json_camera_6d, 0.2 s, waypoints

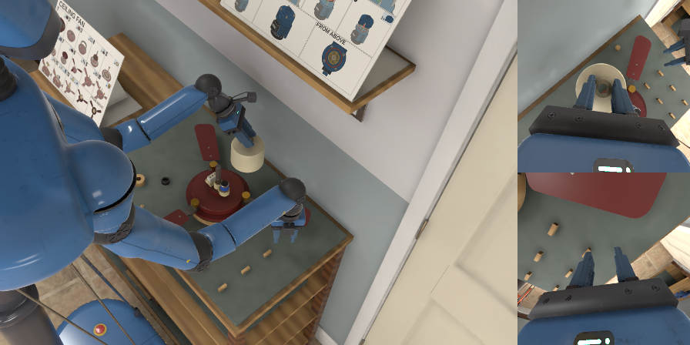R 75 190 1651, -6 63 78, 100 -1 8, 38. L -29 -103 1696, 50 60 62, -15 76 -63, 31. Base. Camera 2284, 6 -63 -78
{"right": {"position": [0.075, 0.190, 1.651], "rotation": [-0.061, -0.780, 0.622, 0.996, -0.011, 0.083], "gripper": 0.038}, "left": {"position": [-0.029, -0.103, 1.696], "rotation": [0.852, -0.224, -0.473, -0.147, 0.765, -0.628], "gripper": 0.031}, "base": [0.000, 0.000, 0.000]}

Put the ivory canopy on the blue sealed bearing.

{"right": {"position": [0.075, 0.190, 1.651], "rotation": [-0.061, -0.780, 0.622, 0.996, -0.012, 0.083], "gripper": 0.038}, "left": {"position": [-0.047, -0.113, 1.650], "rotation": [0.853, -0.222, -0.472, -0.151, 0.761, -0.631], "gripper": 0.001}, "base": [0.000, 0.000, 0.000]}
